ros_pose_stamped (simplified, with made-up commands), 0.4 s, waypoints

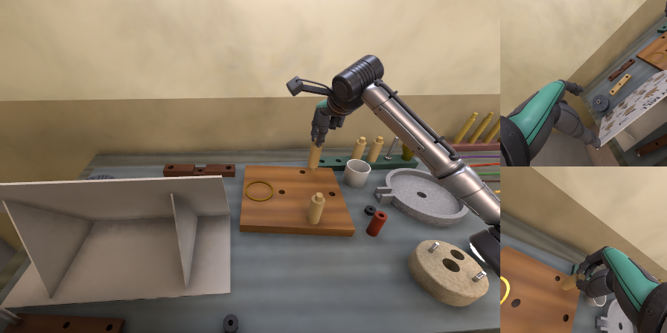R 655 -222 165, 4 -1 -100, 98 -20 4, 7, tips 15 36 124, 24 58 126, 6 56 124, -10 42 56, -22 42 51. L 441 350 414, 0 0 -100, -99 17 0, 96, tips 15 12 123, 24 -105 124, 6 -106 125, -10 -40 66, -21 -39 60. Base. Head -4 29. Camera 162 -6 474, 78 -6 -62, -7 -100 1
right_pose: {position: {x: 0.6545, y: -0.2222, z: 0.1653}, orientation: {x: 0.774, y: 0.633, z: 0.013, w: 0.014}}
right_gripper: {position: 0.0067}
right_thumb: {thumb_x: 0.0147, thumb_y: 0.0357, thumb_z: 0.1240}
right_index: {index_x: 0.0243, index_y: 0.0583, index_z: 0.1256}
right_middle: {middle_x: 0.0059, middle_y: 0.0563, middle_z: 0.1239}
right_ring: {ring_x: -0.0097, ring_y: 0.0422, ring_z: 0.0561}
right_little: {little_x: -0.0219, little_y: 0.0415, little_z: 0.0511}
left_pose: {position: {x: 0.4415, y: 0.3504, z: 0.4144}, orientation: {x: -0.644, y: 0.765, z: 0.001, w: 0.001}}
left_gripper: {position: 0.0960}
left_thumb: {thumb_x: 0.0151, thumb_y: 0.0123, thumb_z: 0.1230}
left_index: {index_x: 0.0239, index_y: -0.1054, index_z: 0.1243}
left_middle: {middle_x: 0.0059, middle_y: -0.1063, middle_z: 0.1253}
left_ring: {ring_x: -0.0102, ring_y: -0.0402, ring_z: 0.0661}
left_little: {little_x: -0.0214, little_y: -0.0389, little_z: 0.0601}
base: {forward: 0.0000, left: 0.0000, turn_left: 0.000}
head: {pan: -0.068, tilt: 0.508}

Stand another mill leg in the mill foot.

right_pose: {position: {x: 0.6069, y: -0.1489, z: 0.1536}, orientation: {x: 0.810, y: 0.585, z: 0.014, w: 0.019}}
right_gripper: {position: 0.0000}
right_thumb: {thumb_x: 0.0176, thumb_y: 0.0505, thumb_z: 0.1192}
right_index: {index_x: 0.0213, index_y: 0.0464, index_z: 0.1206}
right_middle: {middle_x: 0.0058, middle_y: 0.0525, middle_z: 0.1220}
right_ring: {ring_x: -0.0107, ring_y: 0.0429, ring_z: 0.0553}
right_little: {little_x: -0.0213, little_y: 0.0408, little_z: 0.0514}
left_pose: {position: {x: 0.4415, y: 0.3505, z: 0.4143}, orientation: {x: -0.644, y: 0.765, z: 0.001, w: 0.001}}
left_thumb: {thumb_x: 0.0151, thumb_y: 0.0120, thumb_z: 0.1231}
left_index: {index_x: 0.0231, index_y: -0.1057, index_z: 0.1242}
left_middle: {middle_x: 0.0060, middle_y: -0.1063, middle_z: 0.1253}
left_ring: {ring_x: -0.0105, ring_y: -0.0411, ring_z: 0.0666}
left_little: {little_x: -0.0205, little_y: -0.0383, little_z: 0.0604}
base: {forward: 0.0001, left: 0.0001, turn_left: 0.000}
head: {pan: -0.068, tilt: 0.510}
